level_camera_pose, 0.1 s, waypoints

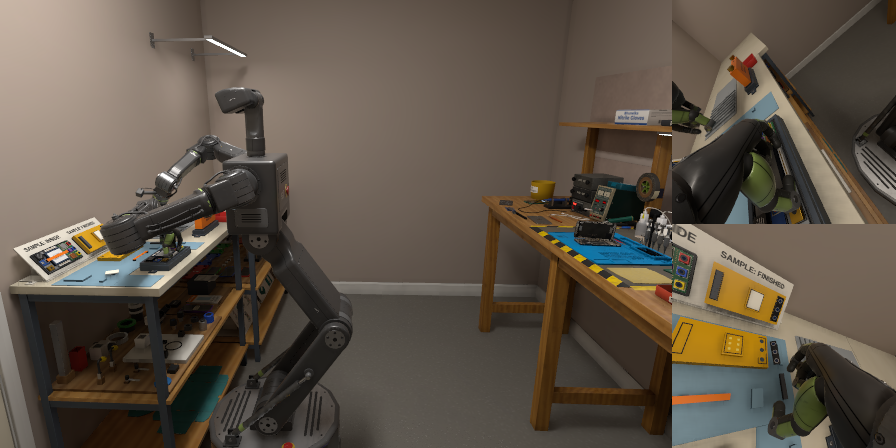R -736 439 1613, 0 100 0, -84 0 55, 29, tips 16 16 107, 16 77 108, 6 43 74, -10 40 66, -21 39 60. L -591 492 1443, 0 100 0, -8 0 -100, 28, tips 17 -18 107, 16 -77 108, 6 -45 63, -10 -43 56, -22 -42 51. Base. Camera 518, 0 25 97, 100 1 0
R316610653500600500416500555029t500500500i500500500m500500500r500500500l500500500 L352623611500600500492500400028t500500500i500500500m500500500r500500500l500500500 B500500500

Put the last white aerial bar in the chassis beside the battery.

R316610653500600500417500555029m500500499r500501499 Lt500501500i500499500m500500501
